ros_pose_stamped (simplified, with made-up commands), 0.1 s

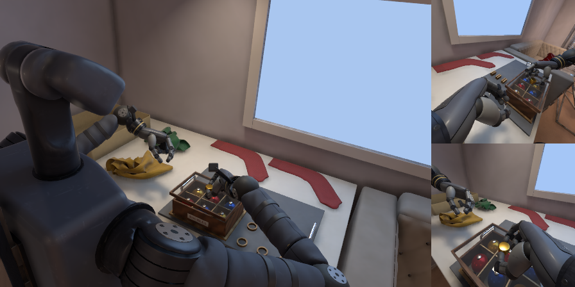R 506 1 893, -12 61 -78, 91 39 17, 12, tips 18 28 107, 17 64 108, 6 45 63, -10 43 56, -22 41 51. L 506 201 929, -36 -65 -67, -88 48 1, 13, tips 15 -33 124, 24 -61 125, 7 -61 125, -10 -40 66, -21 -39 60. Base. Camera -157 -460 1522, 73 49 -49, 58 -81 6
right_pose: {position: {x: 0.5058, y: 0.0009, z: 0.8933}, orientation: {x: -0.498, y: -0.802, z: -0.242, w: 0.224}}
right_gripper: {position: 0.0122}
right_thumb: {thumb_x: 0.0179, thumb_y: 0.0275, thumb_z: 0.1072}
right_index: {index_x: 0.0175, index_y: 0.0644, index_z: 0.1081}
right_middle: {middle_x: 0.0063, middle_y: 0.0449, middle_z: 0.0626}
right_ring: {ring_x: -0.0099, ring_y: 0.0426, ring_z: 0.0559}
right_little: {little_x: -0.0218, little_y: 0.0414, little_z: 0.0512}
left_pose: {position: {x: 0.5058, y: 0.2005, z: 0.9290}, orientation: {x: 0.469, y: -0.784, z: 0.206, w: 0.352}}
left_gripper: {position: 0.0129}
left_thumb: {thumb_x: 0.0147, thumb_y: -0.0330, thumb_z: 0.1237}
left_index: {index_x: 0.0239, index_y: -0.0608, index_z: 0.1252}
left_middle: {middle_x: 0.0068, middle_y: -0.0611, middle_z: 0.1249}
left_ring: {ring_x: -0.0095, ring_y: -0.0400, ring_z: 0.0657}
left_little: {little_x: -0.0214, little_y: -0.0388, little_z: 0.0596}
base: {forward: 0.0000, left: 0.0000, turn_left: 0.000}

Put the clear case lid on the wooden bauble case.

right_pose: {position: {x: 0.5062, y: -0.0004, z: 0.8892}, orientation: {x: -0.491, y: -0.807, z: -0.240, w: 0.226}}
right_gripper: {position: 0.0000}
right_thumb: {thumb_x: 0.0188, thumb_y: 0.0367, thumb_z: 0.1032}
right_index: {index_x: 0.0195, index_y: 0.0553, index_z: 0.1042}
right_middle: {middle_x: 0.0063, middle_y: 0.0450, middle_z: 0.0625}
right_ring: {ring_x: -0.0100, ring_y: 0.0428, ring_z: 0.0556}
right_little: {little_x: -0.0209, little_y: 0.0405, little_z: 0.0520}
left_pose: {position: {x: 0.5057, y: 0.2005, z: 0.9291}, orientation: {x: 0.469, y: -0.784, z: 0.206, w: 0.352}}
left_gripper: {position: 0.0131}
left_thumb: {thumb_x: 0.0147, thumb_y: -0.0330, thumb_z: 0.1238}
left_middle: {middle_x: 0.0068, middle_y: -0.0611, middle_z: 0.1248}
left_ring: {ring_x: -0.0095, ring_y: -0.0399, ring_z: 0.0657}
left_little: {little_x: -0.0216, little_y: -0.0394, little_z: 0.0592}
